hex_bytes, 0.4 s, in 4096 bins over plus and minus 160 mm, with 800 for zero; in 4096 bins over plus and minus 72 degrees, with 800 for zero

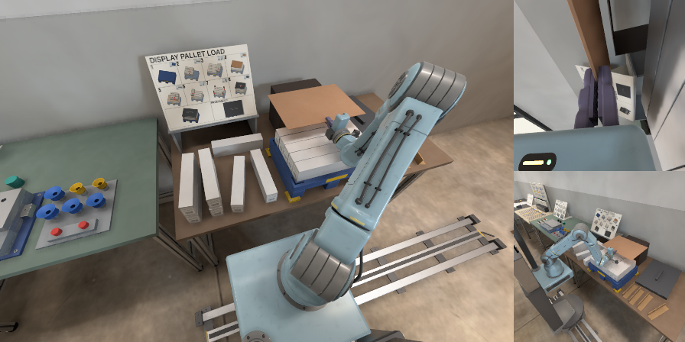R 298 527 657, -29 1 96, 0 100 -1, 2. Base. Camera 771, 0 80 60, 100 0 0

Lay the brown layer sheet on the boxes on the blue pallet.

7A98B629E800800800FF9800800800
